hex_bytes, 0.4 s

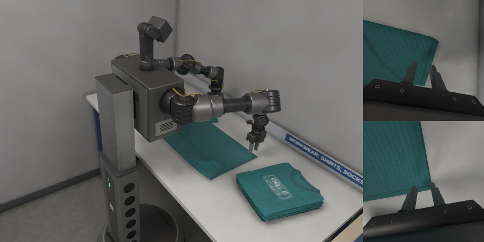R 464 999 1316, 0 100 0, 81 0 59, 34. L 276 999 1749, 0 100 0, 100 0 7, 34. Base. Camera 1046, 3 53 84, 100 -6 0

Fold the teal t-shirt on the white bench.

7FF7FE85D800800800B1580D7FE868800800800B18800800800
